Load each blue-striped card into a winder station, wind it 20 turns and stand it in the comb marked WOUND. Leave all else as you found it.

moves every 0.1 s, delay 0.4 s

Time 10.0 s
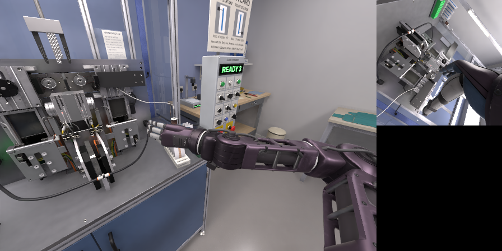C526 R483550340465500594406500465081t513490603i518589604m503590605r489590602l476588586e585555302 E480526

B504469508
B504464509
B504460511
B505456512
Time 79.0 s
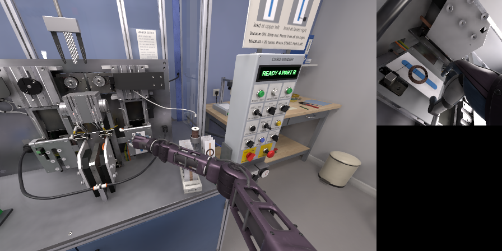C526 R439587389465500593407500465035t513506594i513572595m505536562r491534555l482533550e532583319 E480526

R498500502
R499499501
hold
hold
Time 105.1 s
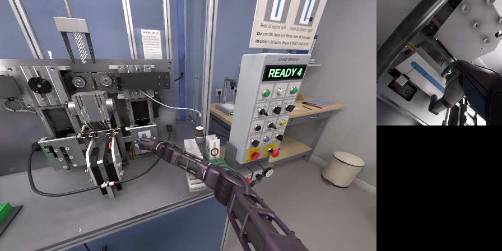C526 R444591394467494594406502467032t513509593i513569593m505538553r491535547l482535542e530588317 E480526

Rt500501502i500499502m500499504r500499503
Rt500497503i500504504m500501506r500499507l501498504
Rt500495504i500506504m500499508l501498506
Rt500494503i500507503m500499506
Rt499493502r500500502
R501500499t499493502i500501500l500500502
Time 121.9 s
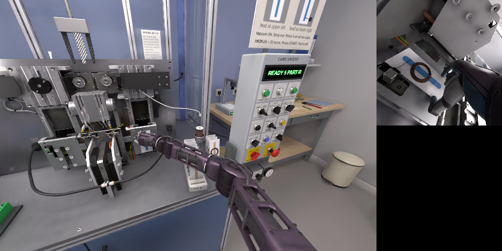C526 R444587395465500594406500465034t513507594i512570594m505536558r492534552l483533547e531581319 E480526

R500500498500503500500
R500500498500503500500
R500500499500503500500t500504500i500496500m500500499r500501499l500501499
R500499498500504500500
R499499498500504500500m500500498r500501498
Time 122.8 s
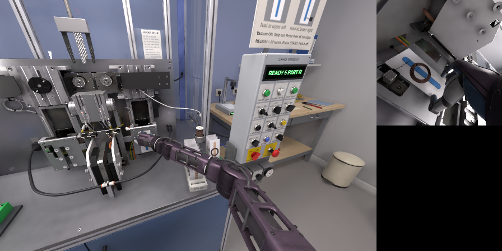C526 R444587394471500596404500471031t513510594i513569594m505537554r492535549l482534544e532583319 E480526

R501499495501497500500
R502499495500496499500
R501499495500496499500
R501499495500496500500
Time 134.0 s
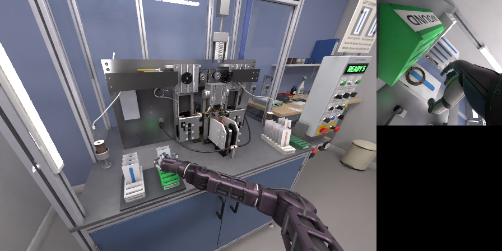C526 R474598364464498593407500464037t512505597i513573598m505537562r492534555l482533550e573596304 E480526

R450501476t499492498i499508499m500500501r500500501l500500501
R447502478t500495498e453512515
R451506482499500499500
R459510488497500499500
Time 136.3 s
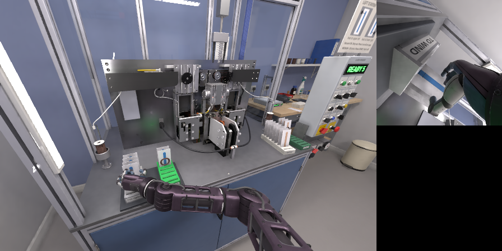C526 R442604349463508593407500463036t513506594i512573595m505537563r492534556l482533550e546601311 E480526

R499500500
Ri501499500
hold
Rt500501501
hold
R499500500i500498499
hold
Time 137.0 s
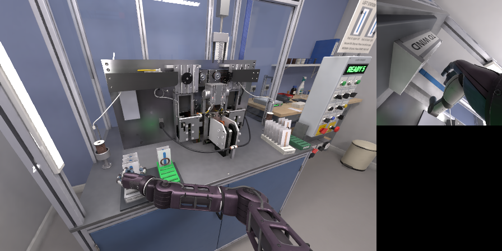C526 R442604350463508593407500463037t513506594i513573594m505537563r492534556l482533550e545601311 E480526

R499500500
Ri500498500
Rt500502499
hold
Rt500503501i500495500m500500499
Rt500506501i501492499m500500497r500500498l500500498
R499500499l501500498
R500500498502500500500t500507500m500500497r500500497
R500499498503500501500t500506500i500495500m500500497l501500498
R500499499503500501500t500505499i500497500r500500498
R500499498503500501500m500500497r500500498l500500498
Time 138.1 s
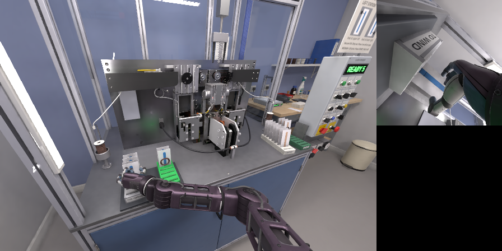C526 R442604350463508593407500463035t513506595i513571594m505537560r492534554l482533549e545601311 E480526

R500498497503500501500
R500496497m500500498r500500498l500500498
R500491498502500501500t500504500i500496499
R500483499m500501498r500501498
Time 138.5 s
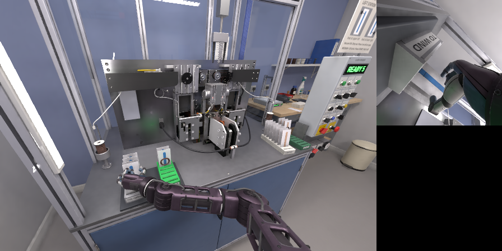C526 R442603349463504593407500463032t513508594i513570594m505537557r492534552l483533547e546603310 E480526

R500473499
R501466497
R503463495m500500499r499501498l500501499
R509463490
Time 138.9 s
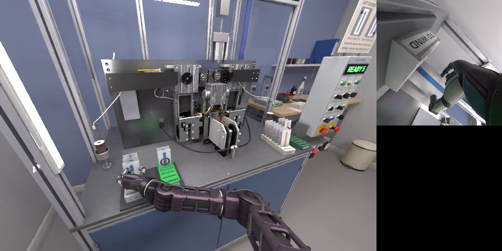C526 R442600349463501593407500463031t513509594i513568594m505537555r492534550l482533545e546602311 E480526

R516464484501501500500
R518468481
R515474484
R509484490r500501499l500501499
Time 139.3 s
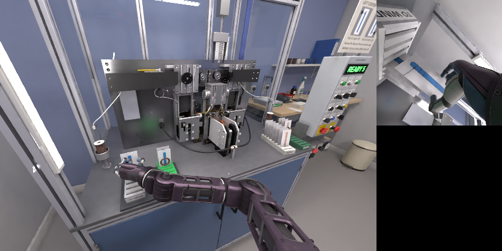C526 R444588348463501593407500463031t513509594i513568594m505538553r492535548l482534544e547595314 E480526

R503492495
hold
hold
hold
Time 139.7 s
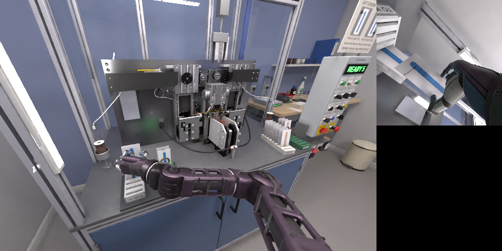C526 R450575341464500593407500464031t513509594i513568594m505538553r491535547l482534543e552586316 E480526

B500499500
B500494500
B501488500
B501482500
B501476501
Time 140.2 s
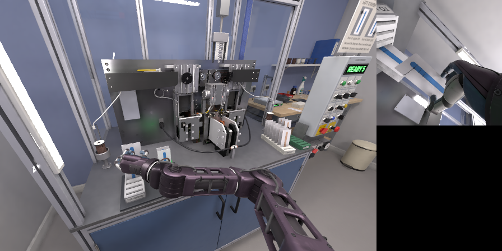C526 R451575341464500593407500464031t513509594i513568594m505538553r491536547l482535543e553586316 E480526

B502470501
B502465501
B502460501
B503455501
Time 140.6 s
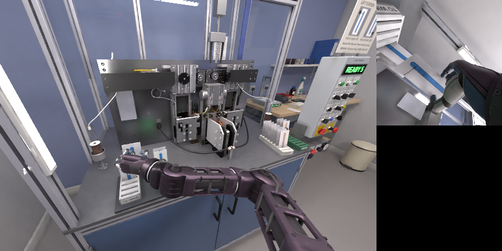C526 R451575341464500593407500464031t513509594i513568594m505538553r491536547l482535543e553586316 E480526

B503451501
B503447501
B504443501
B504439501
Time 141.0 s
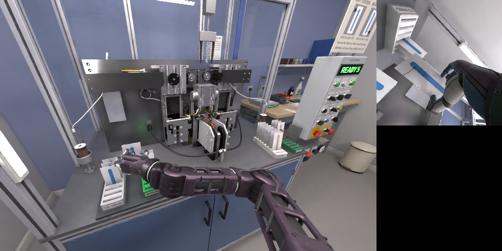C526 R451575341464500593407500464031t513509594i513568594m505538553r491536547l482535543e553586316 E480526

B504438501
B504437501
B504435502
B503435502
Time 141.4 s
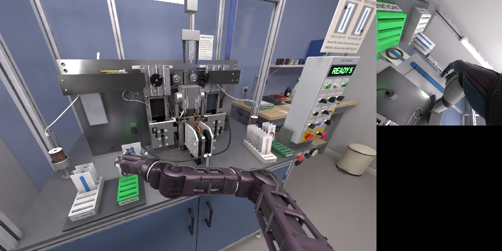C526 R451575341464500593407500464031t513509594i513568594m505538553r491536547l482535543e553586316 E480526

B504434501
B504434501
B504436501
B503437502
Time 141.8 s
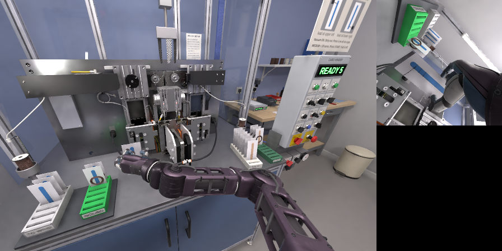C526 R451575341464500593407500464031t513509594i513568594m505538553r491536547l482535543e553586316 E480526

B503440501
B504442501
B504445501
B503448501
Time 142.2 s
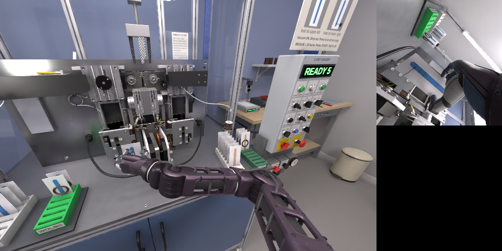C526 R450575341464500593407500464031t513509594i513568594m505538553r491536547l482535543e552586316 E480526

B503453501
B503458501
B502463501
B501469501
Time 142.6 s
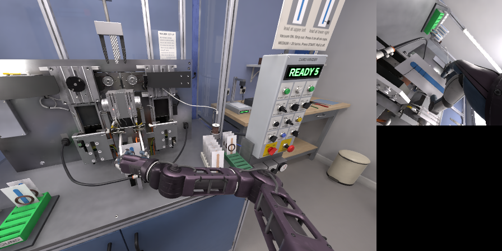C526 R450575341464500593407500464031t513509594i513568594m505538553r491536547l482535543e552586316 E480526

B501474501
B501479500
B501485500
B501492500
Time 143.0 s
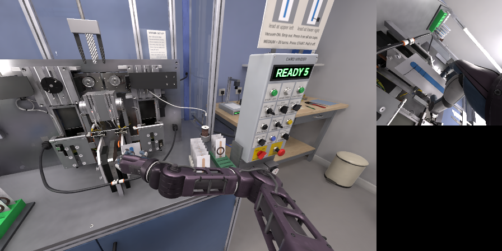C526 R450575341464500593407500464031t513509594i513568594m505538553r491536547l482535543e552586316 E480526

hold
hold
hold
hold
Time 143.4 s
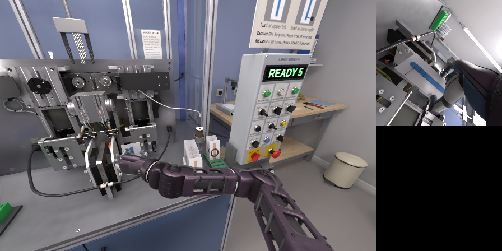C526 R450575341464500593407500464031t513509594i513568594m505538553r491536547l482535543e551586316 E480526

R502500509
R503501520501501500500
R504501533502502499500
R505503541503502499500
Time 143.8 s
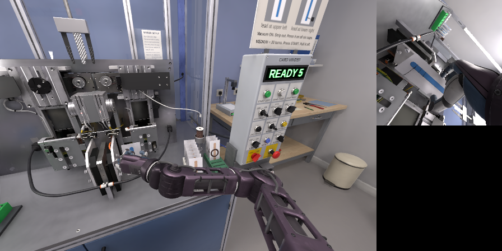C526 R451575341464500593407500464031t513509594i513568594m505538553r491536547l482535543e553586316 E480526

R504508544502502499500
R501515544502502499500
R496524541
R492529537
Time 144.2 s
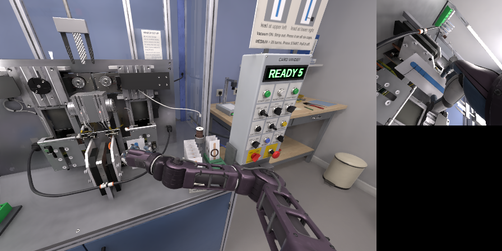C526 R452576353466498594406502466031t513509594i513568594m505538553r491536547l482535543e554584316 E480526

R490527531
R490521526
R491514523
R491509521
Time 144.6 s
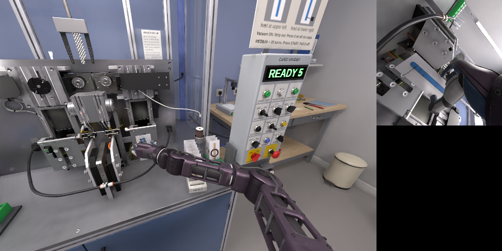C526 R452582368467497594406503467031t513509594i513568594m505538553r491536547l482535543e552586316 E480526

R492504519
R492503516
R495501510
hold
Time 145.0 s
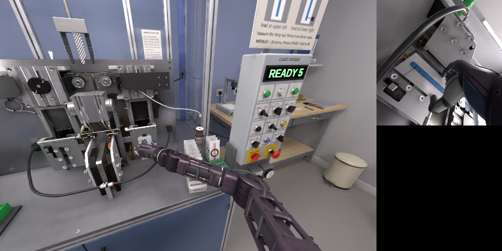C526 R448591381467497594406503467031t513509594i513568594m505538553r491536547l482535543e543591316 E480526

R499499499
hold
hold
hold
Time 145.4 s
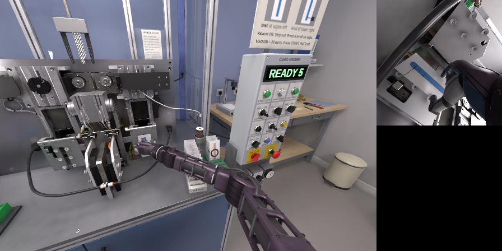C526 R446592386467497594406503467031t513509594i513568594m505538553r491536547l482535543e539590317 E480526

hold
hold
hold
R500499498
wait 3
R497499505500501501500
R495499511501501502500
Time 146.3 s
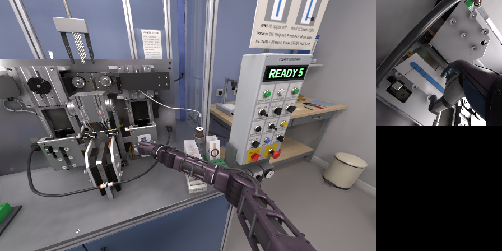C526 R446592385467497594406503467031t513509594i513568594m505538553r491536547l482535543e539590317 E480526

R494499513
R494500511
R496499509
R496499507
R497499506500501500500
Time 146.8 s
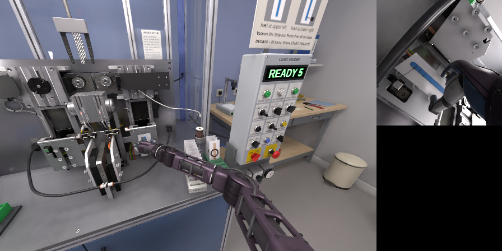C526 R445592388468496595405502468031t513509594i513568594m505538553r491536547l482535543e535590317 E480526

R497499504
hold
hold
hold
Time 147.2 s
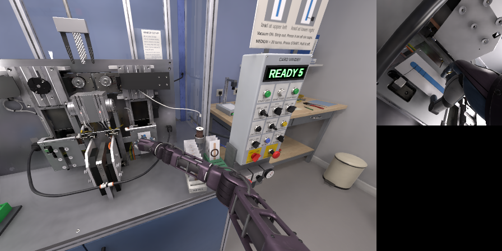C526 R444592392468496595405501468031t513509594i513568594m505538553r491536547l482535543e531589317 E480526

Rt500503500i500497500r500500501l500500501
Rt500500502i500501502m500499504r500499503l501499503
Rt500496502i500505503m500500505r500498507l501498506
Rt500495502i500507503m500498507r500499504l500499504
Ri499507503m500500506
Rt499494502i500503501r500500502l500500501
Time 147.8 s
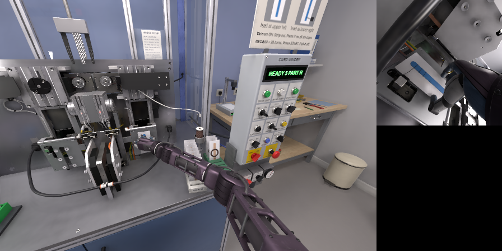C526 R443592393469496595405501469031t513509594i513568593m505538553r491536547l482535543e530589317 E480526

R502500498
R505500491t498494502i500499500l500500501
R507499483t498495501r500500502l500500501
R508496475499499500500t499500500
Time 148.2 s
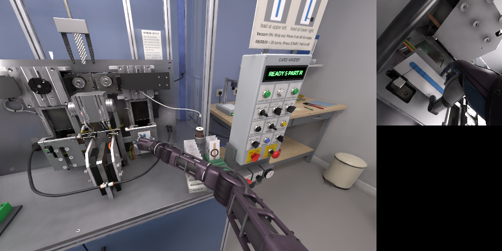C526 R443591393469496595405501469035t514507595i513574597m505536560r492534552l482534548e530589317 E480526

R512491469498498500500t501502499
R517486462497498500500l501500501
R524479461497498500500
R531470463
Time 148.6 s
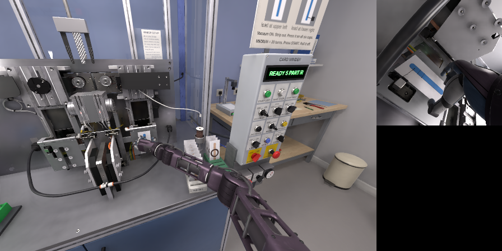C526 R445591388469496595405501469042t512501597i513575597m505537562r492534555l482533549e537591316 E480526

R536465468
R539463472500500500500
R541463476500501500500
R543465480500503500500
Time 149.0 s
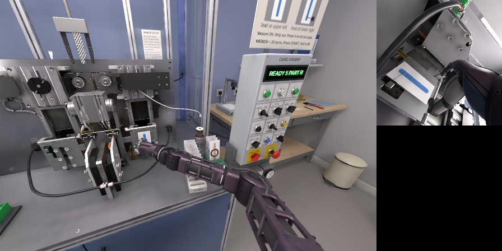C526 R453585374467500594406500467039t513504596i513575597m505537562r492534556l482533550e553586316 E480526

R547466483500504500500
R549468485500505500500
R550468487500506500500
R550469489500506500500
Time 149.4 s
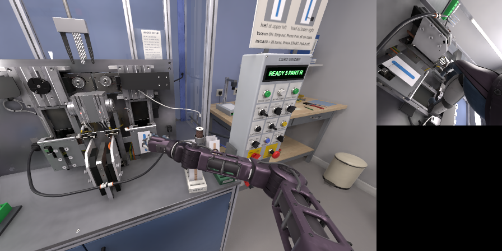C526 R469571364468500595405500468039t513504596i513575597m505537562r492534556l482533550e570575312 E480526

R550469489500506500500
R549469489500506500500
R549469489500506500500
R550470489500506500500
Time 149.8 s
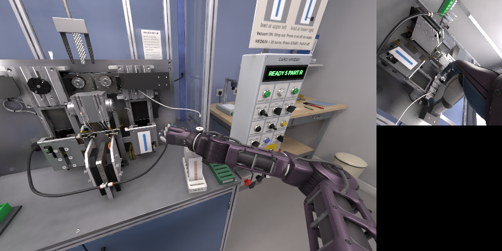C526 R489559359475500597403500475039t513504596i513575597m505537562r492534556l482533550e586566302 E480526

R550470489500506500500
R550469489500507500500
R550470490500507500500
R550472492500506500500
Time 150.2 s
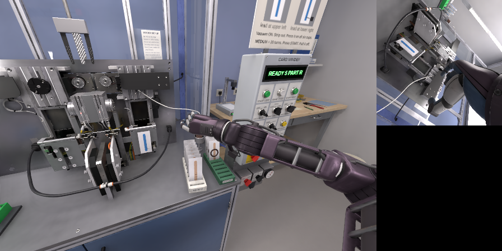C526 R509547355483500598402500483039t513504596i513575597m505537562r492534556l482533550e599561287 E480526

R550476495500506500500
R551480498500507500500
R552485501500507500500
R552490504500507500500e506508482
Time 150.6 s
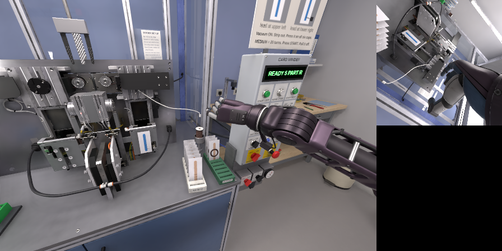C526 R530535351491500600400500491039t513504596i513575597m505537562r492534556l482533550e606561274 E480526

R553494508500508500500e505508485
R555499512500508500500e503507487
R555502515500508500500e502504489
R555504516500509500500e501505492
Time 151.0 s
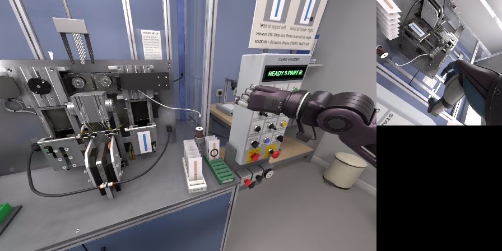C526 R551527351500500600400500500039t513504596i513575597m505537562r492534556l482533550e609563265 E480526

R555504516500509500500e500504496
R555505516500509499500
R555504516500509499500
R555504516500509500500
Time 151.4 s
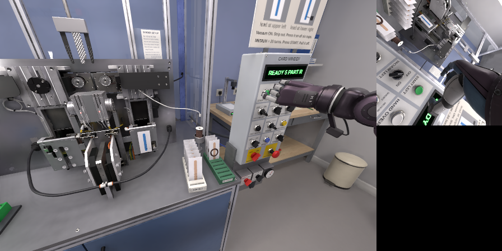C526 R571527355509500600400500509039t513504596i513575597m505537562r492534556l482533550e610565261 E480526

R550504517500508500500
R543503519500507500500
R531502523
R520501528
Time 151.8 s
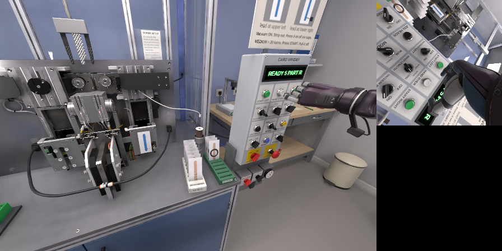C526 R597529362522500598402500522039t513504596i513575597m505537562r492534556l482533550e610566262 E480526

R510500527
R502499521
R498499515500501500500
R496499511
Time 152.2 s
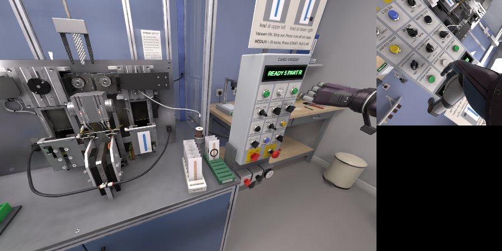C526 R613530369529500596404500529039t513504596i513575597m505537562r492534556l482533550e608564267 E480526

R496499508
hold
hold
hold
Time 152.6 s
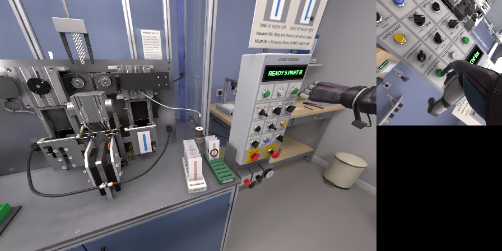C526 R616531378529500596404500529039t513504596i513575597m505537562r492534556l482533550e605560276 E480526

R500500492t500502499
R501500481t500508500i500494499m500500499r500500499l500500499
R494499469t501516499i502484497m500500497r500500497l500500498
R482498463500499500500t501523496i503476493l500500498
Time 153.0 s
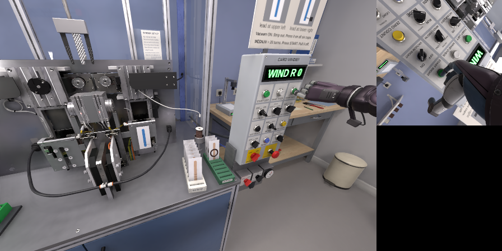C526 R615530380529500596404500529039t513504596i513573597m505537562r492534556l482533550e604560277 E480526

R465497467500496499500t499495498i499506499m500500501r500500501l500499501
R451496475500494500500t499490497i498511497r500500502l500500501e504508481
R443495482500492500500t499485500i498516502l500500501e502506489
R440495484500491500500i500506501m500500501r500500501l500500501e501504494
